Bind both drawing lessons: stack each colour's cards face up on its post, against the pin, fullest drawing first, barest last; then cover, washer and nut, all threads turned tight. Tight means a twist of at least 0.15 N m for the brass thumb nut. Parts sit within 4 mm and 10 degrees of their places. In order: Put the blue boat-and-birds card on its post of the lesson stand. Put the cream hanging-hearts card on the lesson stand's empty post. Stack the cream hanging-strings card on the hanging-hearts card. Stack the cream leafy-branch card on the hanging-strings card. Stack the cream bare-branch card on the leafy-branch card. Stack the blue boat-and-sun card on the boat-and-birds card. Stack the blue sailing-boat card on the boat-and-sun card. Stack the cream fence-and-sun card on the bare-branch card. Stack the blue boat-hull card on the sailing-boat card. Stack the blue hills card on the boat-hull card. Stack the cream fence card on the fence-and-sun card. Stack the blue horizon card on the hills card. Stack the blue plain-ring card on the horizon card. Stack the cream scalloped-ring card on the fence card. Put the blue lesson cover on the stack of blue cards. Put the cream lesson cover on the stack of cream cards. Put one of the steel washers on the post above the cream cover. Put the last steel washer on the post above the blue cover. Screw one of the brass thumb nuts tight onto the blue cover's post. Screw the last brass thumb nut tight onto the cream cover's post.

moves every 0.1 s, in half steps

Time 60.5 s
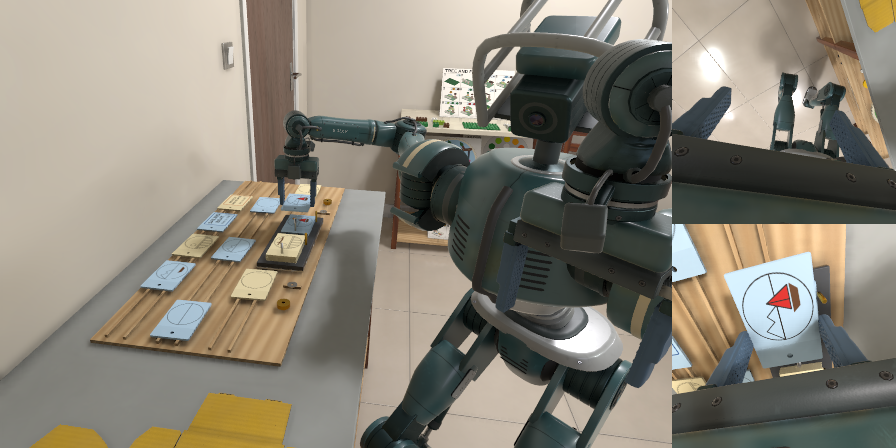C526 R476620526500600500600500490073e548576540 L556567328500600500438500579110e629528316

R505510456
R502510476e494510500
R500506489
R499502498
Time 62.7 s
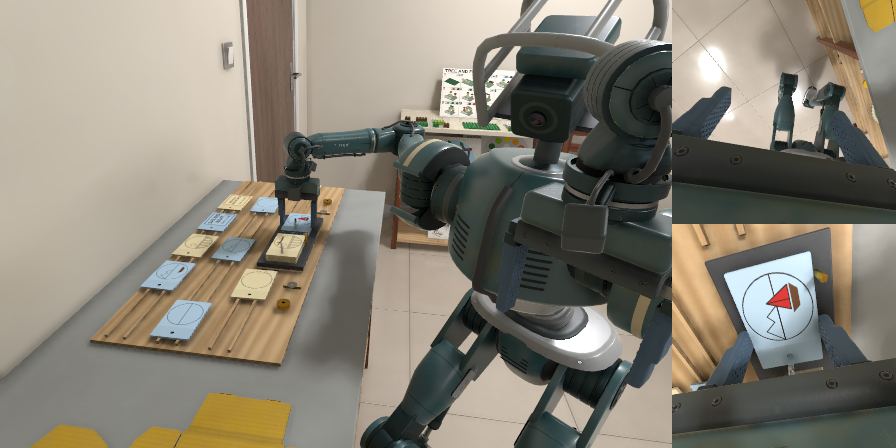C526 R477632518500600500599501487073e548577540 L556567328500600500438500579110e629528316

hold
hold
R500500500500500500500
R500488500
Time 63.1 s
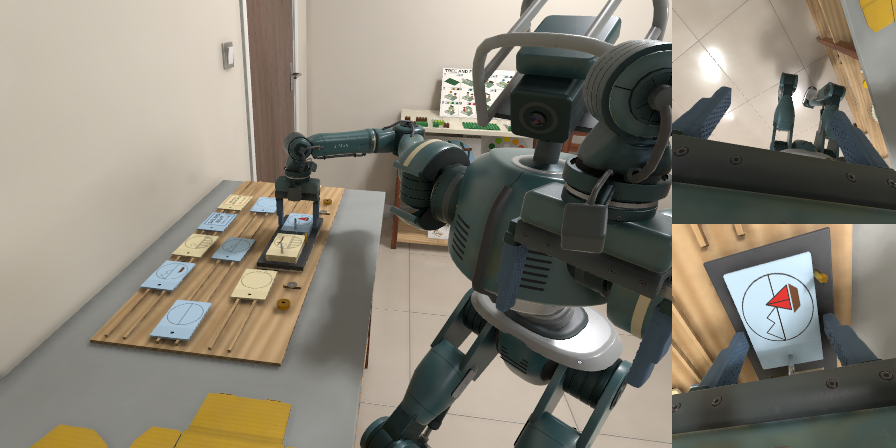C526 R477632518500600500599500486084e549578540 L556567328500600500438500579110e629528316

R500468500e500504500
R485452493
R454444480
R426454467
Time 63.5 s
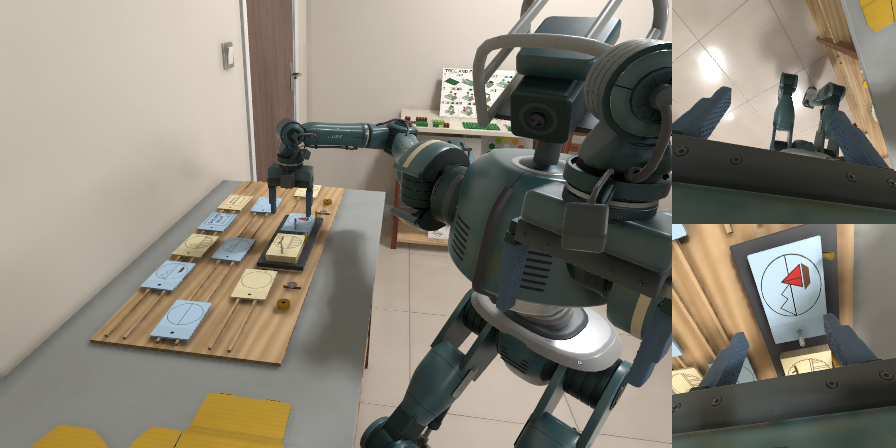C526 R470622515499600500599501486084e543577540 L556567329500600500438500579110e629528316

R408476459
R399494456500502500500e389504477
R396500455500502500500
R396502455
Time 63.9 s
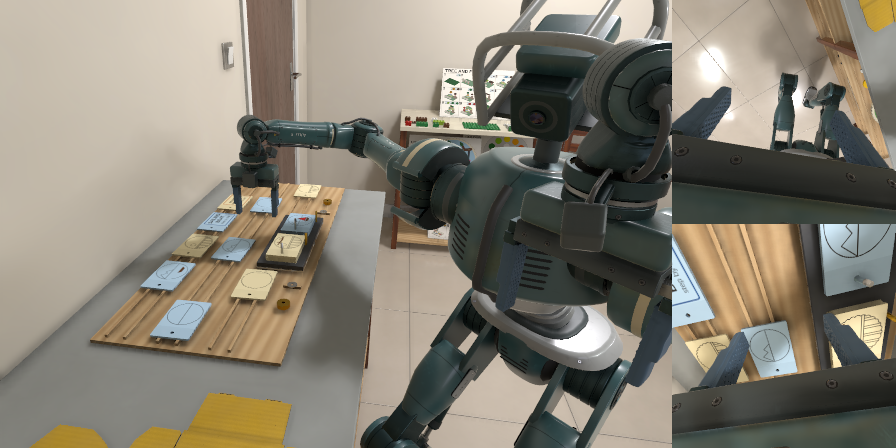C526 R449620506500600500599500485084e520576535 L556567329500600500438500579110e629527315

R396504455
R396506455501502502500
R396508455
R402516459
